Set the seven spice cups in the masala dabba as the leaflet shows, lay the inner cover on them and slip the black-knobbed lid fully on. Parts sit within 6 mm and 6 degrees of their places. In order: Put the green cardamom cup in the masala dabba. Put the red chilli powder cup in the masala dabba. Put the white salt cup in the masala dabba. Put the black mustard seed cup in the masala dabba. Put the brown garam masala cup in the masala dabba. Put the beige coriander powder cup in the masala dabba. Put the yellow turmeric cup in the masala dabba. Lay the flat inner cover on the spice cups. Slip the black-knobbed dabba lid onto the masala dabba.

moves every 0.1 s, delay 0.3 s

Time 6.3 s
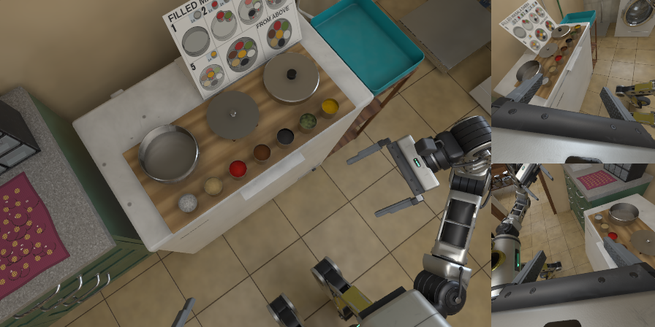C574 R559674286422554468459494591110e639705300 L481689223533552579569543442110e458723145

hold
B503500505
B511500518
B521501535
R497501501 L498501500 B531501551
B537502561
B540502566
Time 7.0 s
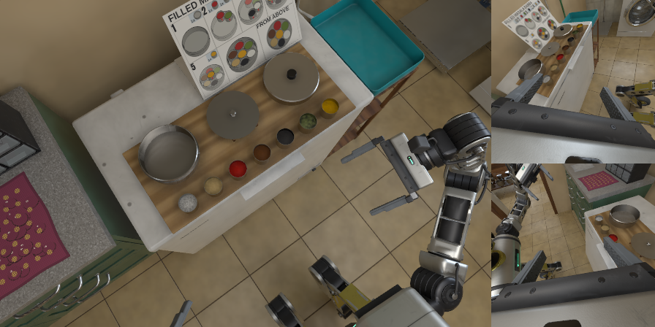C574 R554673287423554465455494589110e636705303 L478689221530552580571543445110e458723144

B539503565
B535502558
B528501547
B518501532
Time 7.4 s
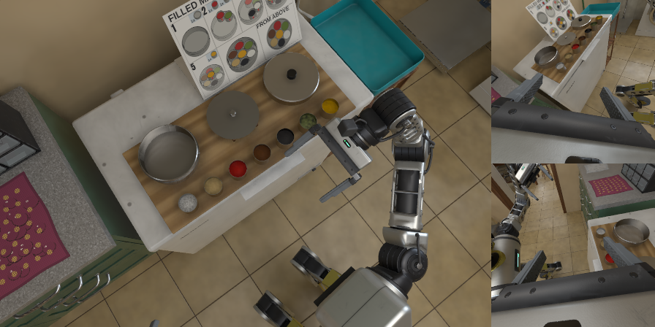C574 R525674293431554452440494580110e605705321 L463689213515552584580543459110e458723134

B508501514
R502499499 L501499500
hold
R501500501
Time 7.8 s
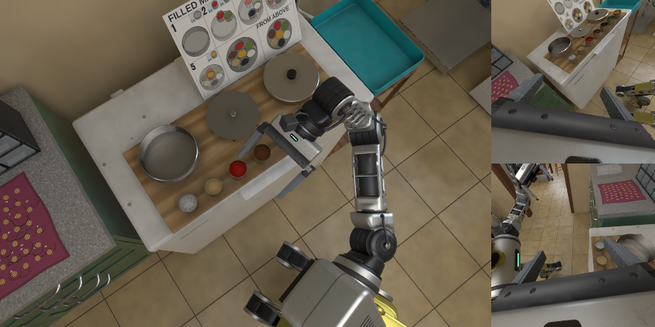C574 R505674293438554443430494571110e577705333 L453689206504552585585543469110e458723126

hold
hold
R503503505500503500460
R506506510500507499460
R510511518499512498460
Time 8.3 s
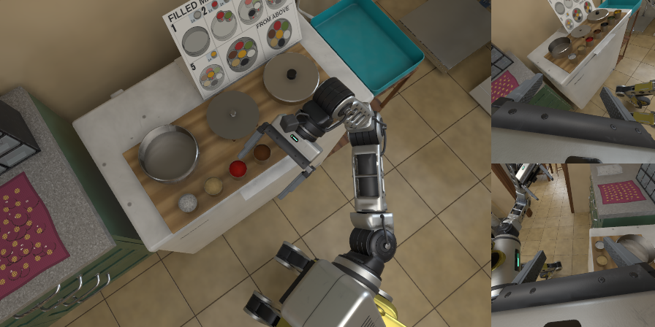C574 R506674293438554444430494572110e577705333 L453689207505552585585543469110e458723126

R513516524499516498460
R515519528500518498460
R516520528500519498481
R516523528499519497500
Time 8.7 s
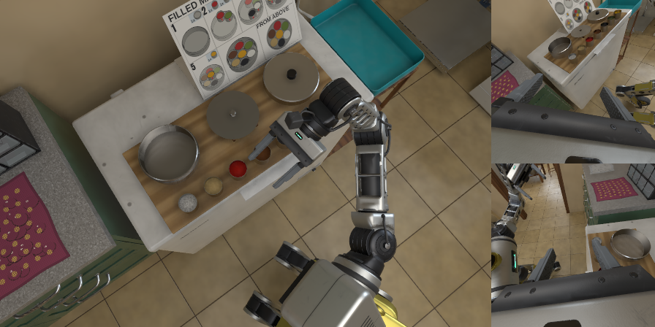C574 R508676297433555450438496578070e582707333 L453689207505552585585543469110e458723126

R517524529499518497500
R517525529500518498500
R517527528500519498500
R517529528499519497500
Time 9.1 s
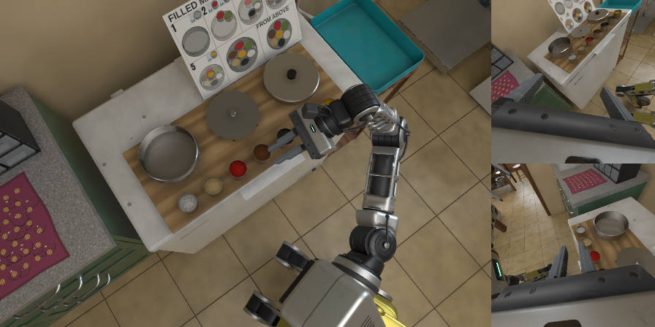C574 R515685309423557470462498592022e597714333 L453689207505552585585543469110e458723126

R518530529499518497500
R518531529500518497500
R518532528500519497500
R518534528499519498500
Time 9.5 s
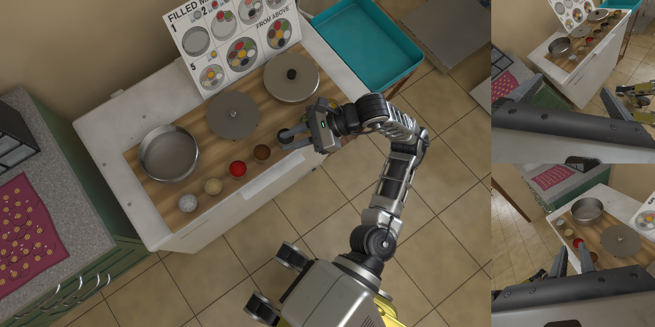C574 R522697321420559491489500599022e613719328 L453689207505552585585543469110e458723126

R519536528499518498500e530506477
R519538528500518497500e525506478
R519538528500519497500e522503479
R518538527499518498500e519501480
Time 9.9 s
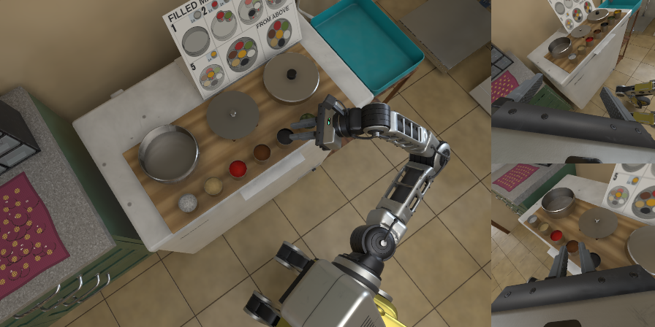C574 R530711334423562513517501599022e628723319 L453689207505552585585543469110e458723126

R517536524499516498500e515499483
R513527517500512498500e510499488
R508516510500507499500
R504509506500504499500
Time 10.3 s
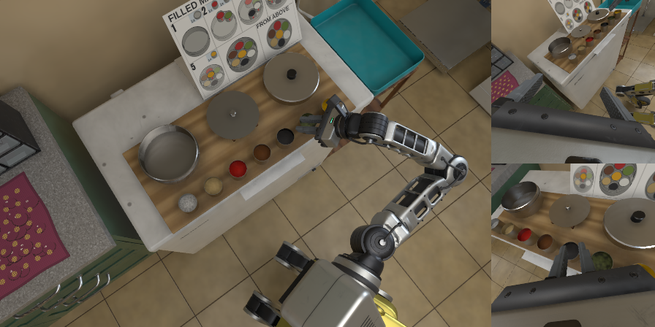C574 R538728346431565532543501590022e637725309 L453689207505552585585543469110e458723126

R502504503
hold
hold
R500500500
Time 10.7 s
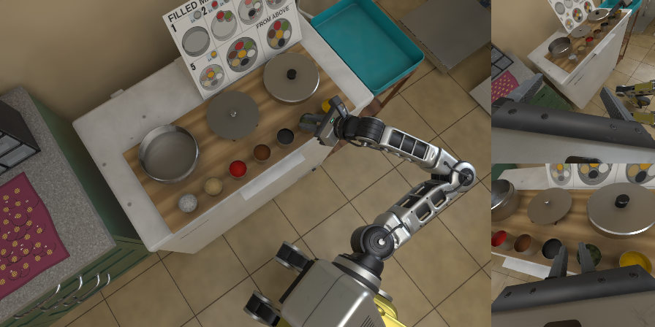C574 R542736351437566540554500584022e640724305 L453689207505552585585543469110e458723126

R500501500
R500506499
R500512499
R501516499
R501517500
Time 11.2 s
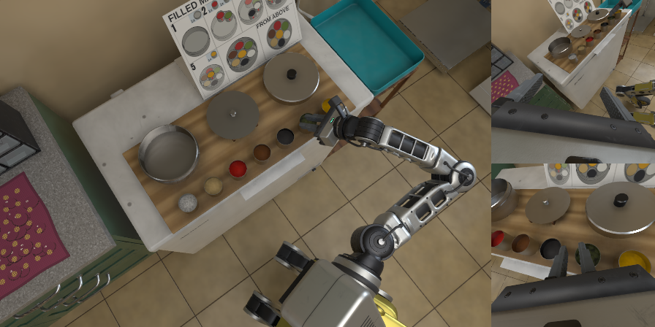C574 R542737351437566541554500584022e640724305 L453689207504552585585543469110e458723126

R500514500
R500510500
R500505500
R500503500
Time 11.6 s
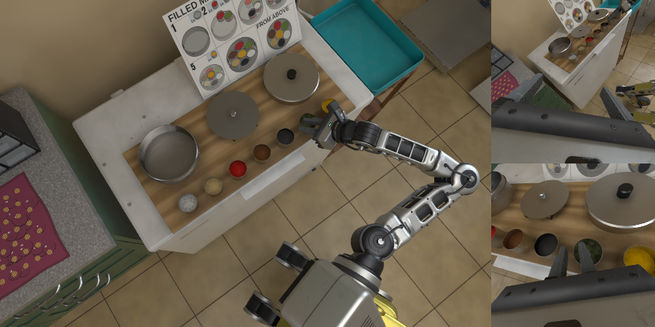C574 R542743351437567541554500584022e642724303 L453689207505552585585543469110e458723126

hold
hold
R500499500500500500478
hold
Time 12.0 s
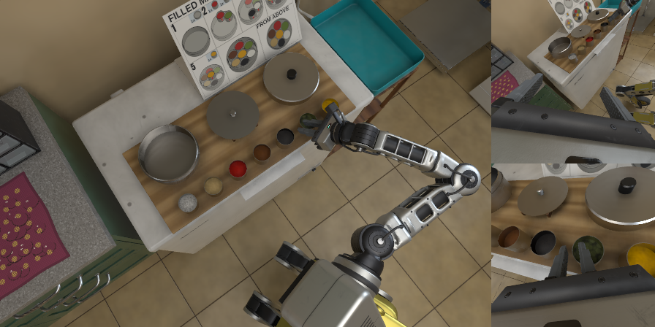C574 R542746351437567541554500584022e642723302 L453689207505552585585543469110e458723126

R500500500
hold
hold
hold
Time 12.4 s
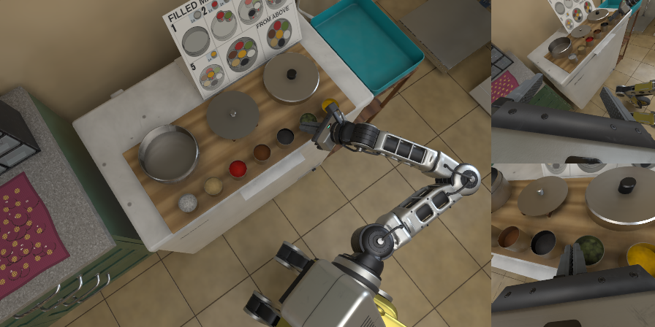C574 R542746351437567541554500584003e642723302 L453689207505552585585543469110e458723126

hold
hold
R501500499
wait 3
R500490500
R498479500500499500500
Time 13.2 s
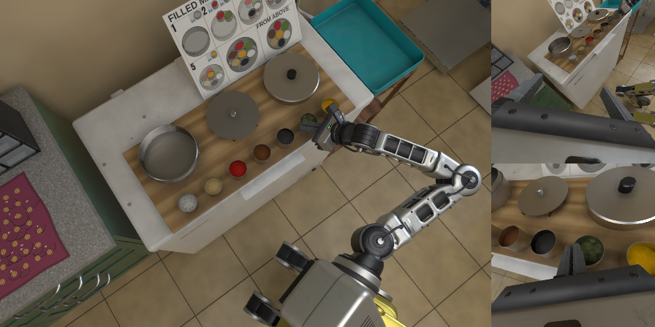C574 R543746351437567541554500584003e643723302 L453689207505552585585543469110e458723126

R490466498500497500500
R479460497500496500500e477500529
R464466495500496500500e465500539
R453478493500496500500
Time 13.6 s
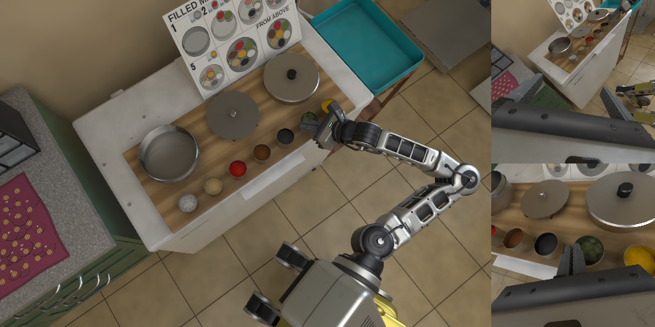C574 R543743351437567540554500584003e642723303 L453689207504552585585543469110e458723126

R447490492500496500500
R445497492501497501500
R444500492501497501500
R444500492500496500500
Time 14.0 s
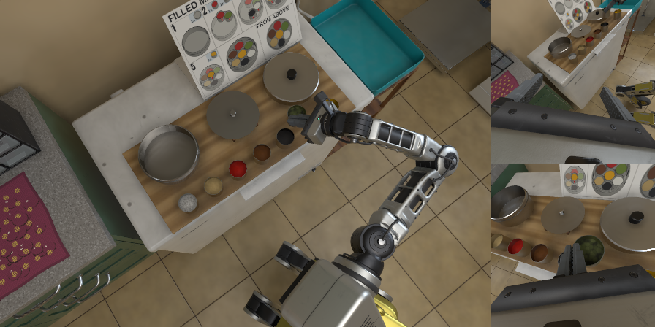C574 R528727349435567536549500587003e628723319 L453689207504552585585543469110e458723126

R444500492500496500500e447499518
R445500491500497501500e448498513
R445499491501497501500e447496508
R445500492501497500500
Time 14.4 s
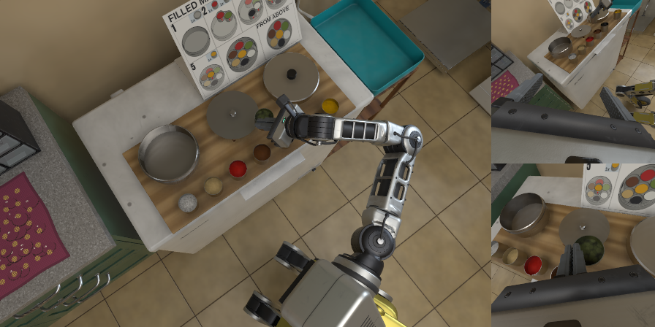C574 R504727345433567533544500590003e605723331 L453689207504552585585543469110e458723126

R445499492500496500500
R445500492500496501500
R445499492501497501500
R445500492501497501500
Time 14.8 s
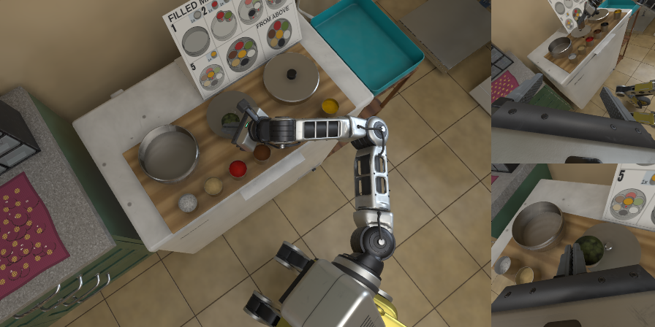C574 R480727342432567529539500592003e582721335 L453689207504552585585543469110e458724126

R448501493500497501500
R453502494500497501500
R468505496
R484508499501499501500
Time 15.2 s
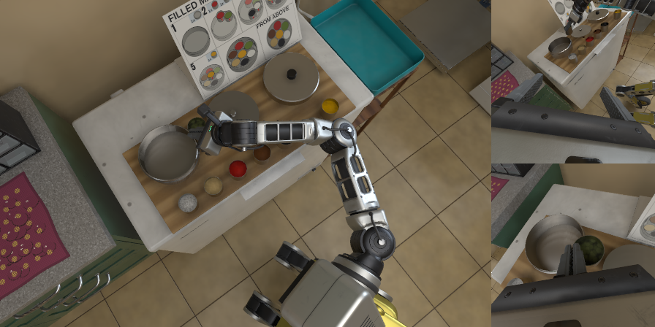C574 R459727338430567526535500594003e559720332 L453689207504552585585543469110e458723126

R496507501
R499504501
hold
hold
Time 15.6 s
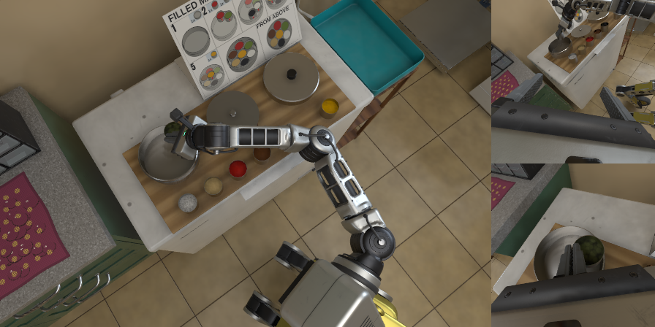C574 R441729336429566524532500595003e547720327 L453689207504552585585543469110e458723126

hold
R500507501498500500500
R500515502496500501500
R500524503496500501500
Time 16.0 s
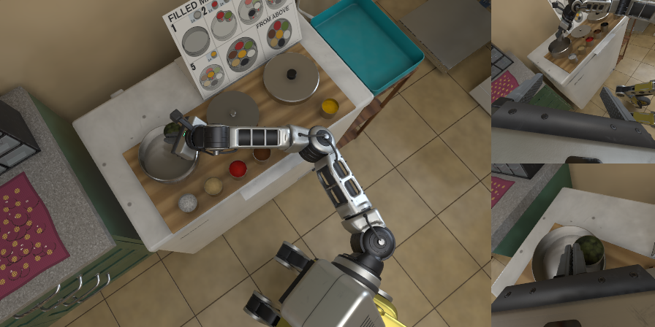C574 R441731336429566524531500595003e547721327 L453689207505552585585543469110e458723126

R501527502
R501524502
R501517502
R500510501
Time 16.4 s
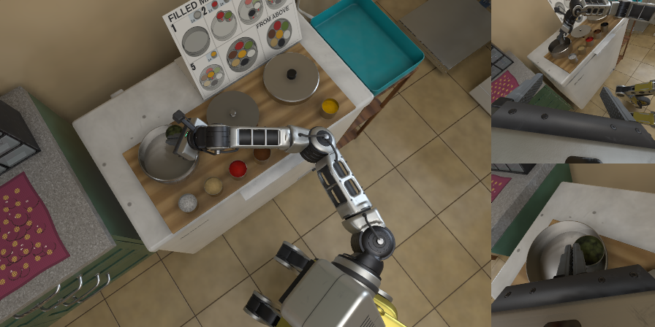C574 R441738337428566520531505595003e548724328 L453689207505552585585543469110e458724126

R500505500500500500511
R500501500
hold
hold
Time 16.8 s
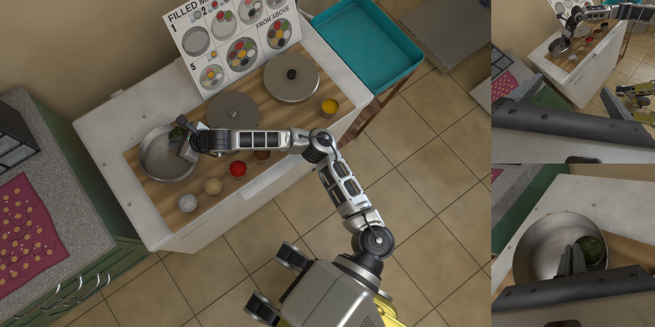C574 R441745338428566520531505595003e550728329 L453689207505552585585543469110e458723126

R500500500
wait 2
R500492500501499500500
R502483499
R514478492501499500500
R527479485501498500508
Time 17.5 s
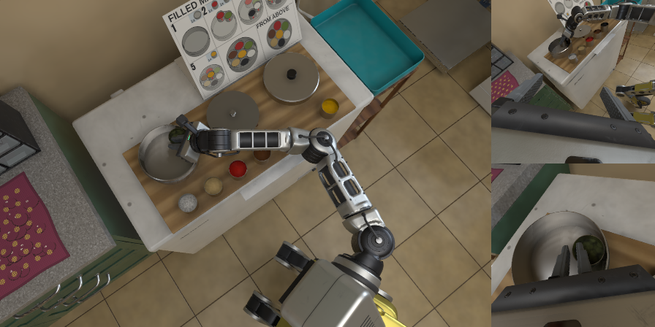C574 R441745338428566520531505595014e550728329 L453689207504552585585543469110e458724126

R537486480501498500500
R543496476501498500500e535496511
R545502475501497500500
R546503475
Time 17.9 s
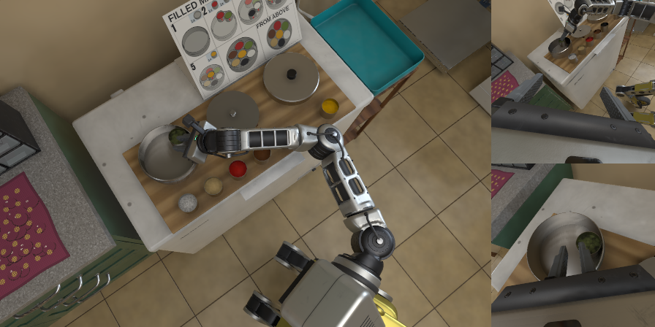C574 R449736333427566520529503596022e554725331 L453689207505552585585543469110e458724126

R545505475500498499500
R544505475501498499500
R541505477501498499500
R536505480500498499500
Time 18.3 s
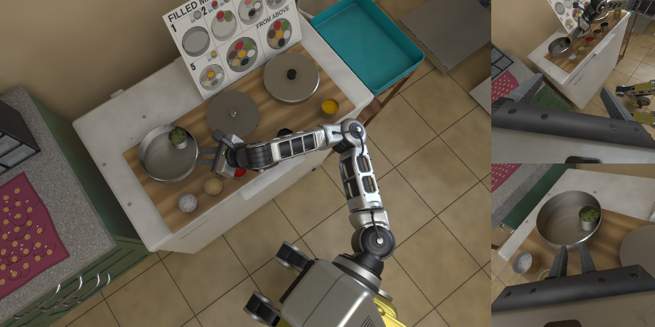C574 R468736322426565519526501597022e571725335 L453689207505552585585543469110e458723126

R526505485
R515504491500499500500
R507502496
R504501498
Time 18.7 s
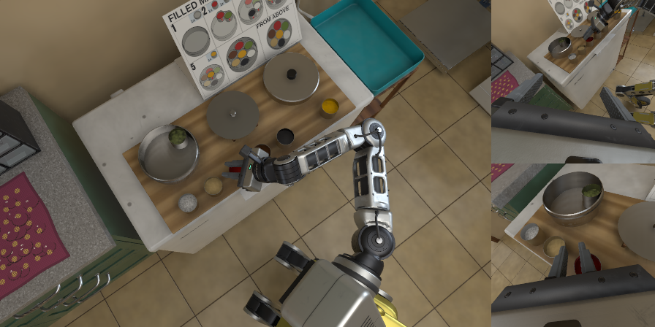C574 R485738313426565518523500597022e584725335 L453689207505552585585543469110e458723126

hold
hold
hold
R502507499
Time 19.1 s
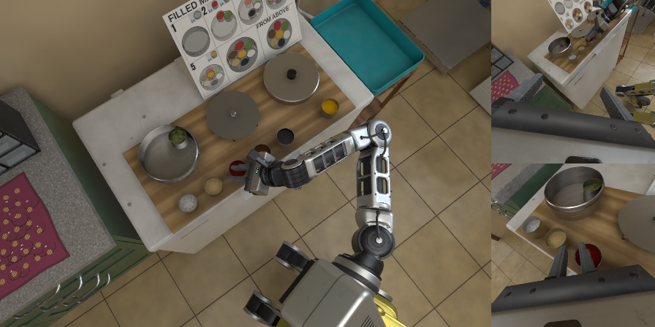C574 R488738311426565518523500597022e588726335 L453689207505552585585543469110e458723126

R504514498
R504516499
R502513500
R501509499
R500505499
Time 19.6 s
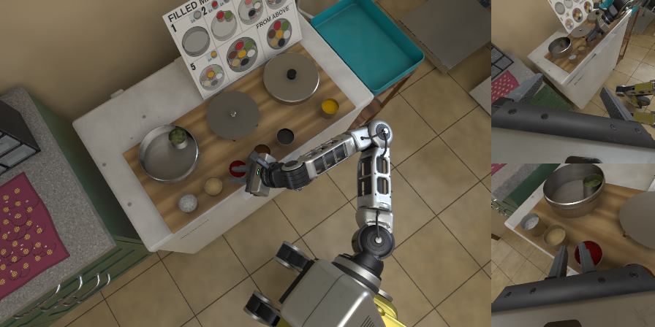C574 R489742311426565517523500597022e590727335 L453689207505552585585543469110e458723126

hold
hold
R500500500500500500478
hold
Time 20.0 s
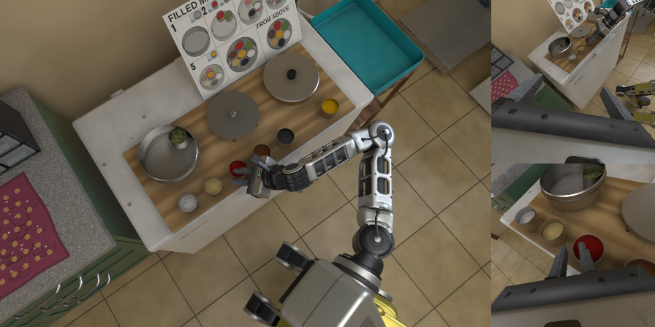C574 R489746311426565517523500597022e591728335 L453689207505552585585543469110e458723126

hold
hold
hold
hold
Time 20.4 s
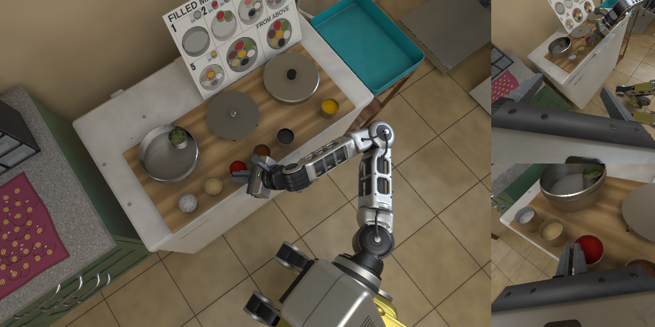C574 R489746311426565517523500597003e591728335 L453689207505552585585543469110e458723126

R500492501
R499482501
R494469502e487488502
R486461505e478485502 Le503498498
R474465510e468487501
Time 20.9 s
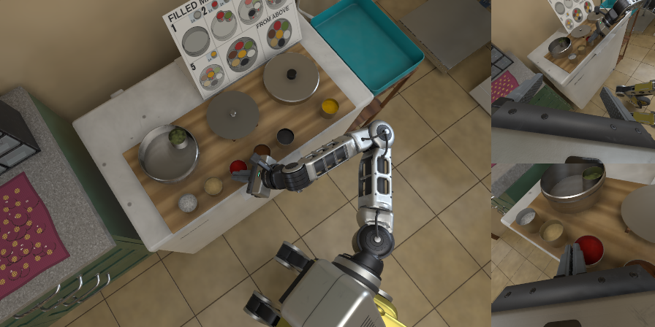C574 R489743311426565517523500597003e591728335 L453689207505552585585543469110e458723126

R463475514 Le498502503
R456486516
R453495517
R452499518
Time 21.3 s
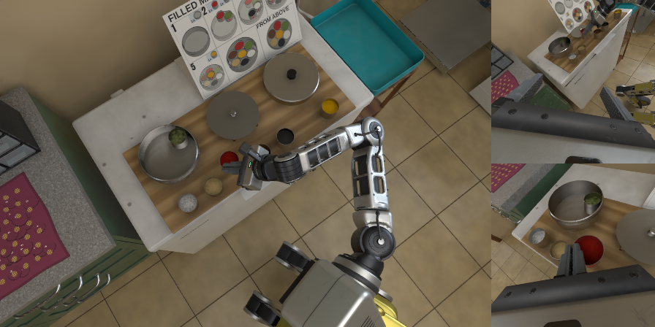C574 R481729314426565517523500597003e582722335 L453689206504552585585543469110e459723125

R453500519
R453501519
R452501519
R452500518
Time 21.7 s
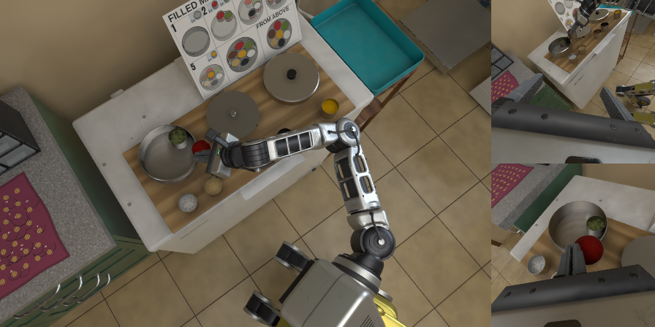C574 R463727320426566517523500597003e565721334 L453689207504552585585543469110e458723126

R453500518
R457502517
R464505514
R477507509
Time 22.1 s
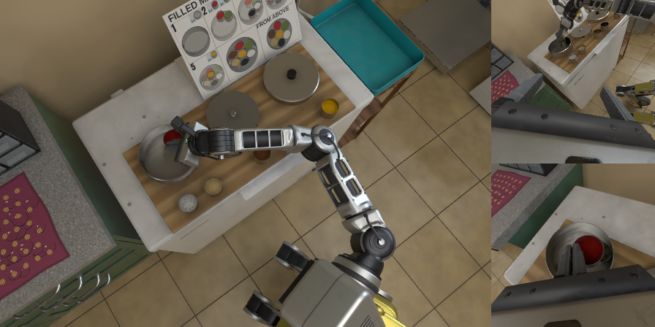C574 R440727329426566517522500597003e548720328 L453689207504552585585543469110e458723126

R490508505
R497507503
R499505501
R500502500
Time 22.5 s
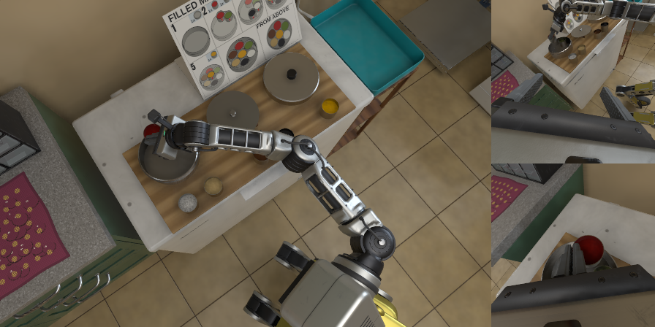C574 R427729334426565517523500597003e535719320 L453689207504552585585543469110e458723126

hold
hold
hold
R501507500498500500500
R501516500496500500500
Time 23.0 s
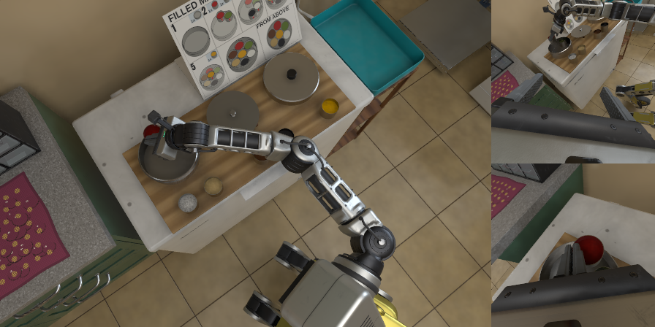C574 R427731335426565517523500597003e535720320 L453689207505552585585543469110e458723126

R501524501
R501527502
R501523503
R501516504
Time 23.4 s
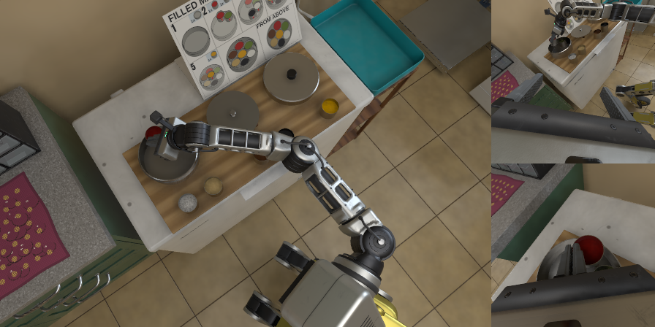C574 R427735335426566515523503597003e536722320 L453689207505552585585543469110e458723126

R501510502
R500505501500500500511
R500502500
hold
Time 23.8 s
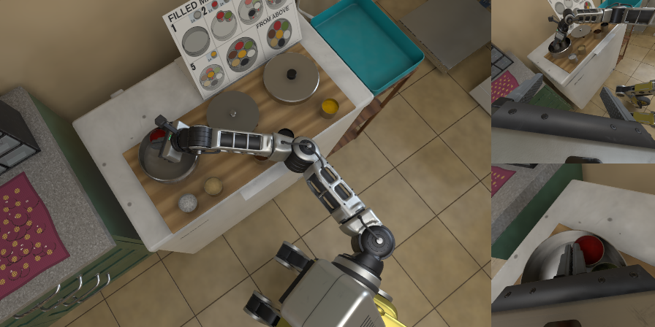C574 R428744336426566515523504597003e537727322 L453689207505552585585543469110e458723126

hold
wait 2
R500491500500499500500
R501483497500498500500
R507478484501497500500
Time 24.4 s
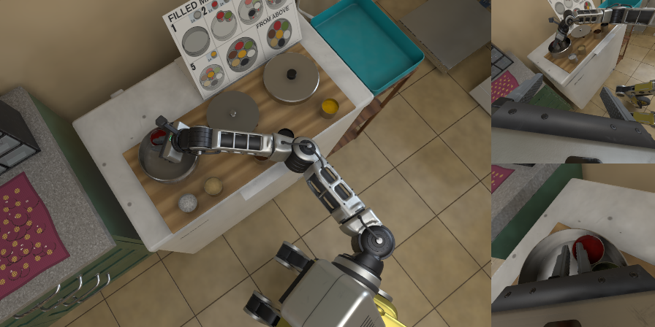C574 R428745336426566515523504597014e538727322 L453689207505552585585543469110e458723126

R514479470501496500508
R520486461501496500500e517493511
R523495455501496500500e516498510
R524501452501496499500e514502508
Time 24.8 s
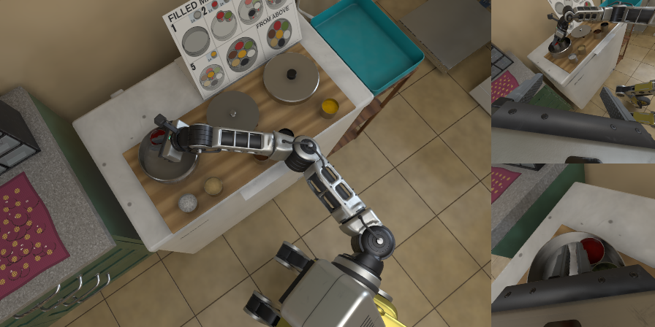C574 R429739333426566513520503598014e538725322 L453689207505552585585543469110e458723126

R524504452500495499500e510504506
R524503452500495500500e507501504
R523504453500496500500e505501503
R522506456501496500500e502500501
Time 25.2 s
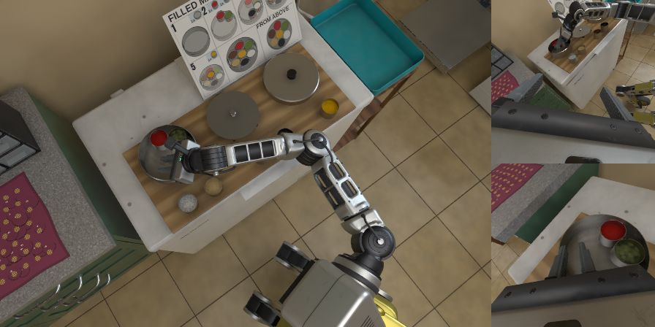C574 R438736315425565510514501599022e545724327 L453689207505552585585543469110e458723126

R519506460
R514504472500498499500
R508502483500498499500
R504501492
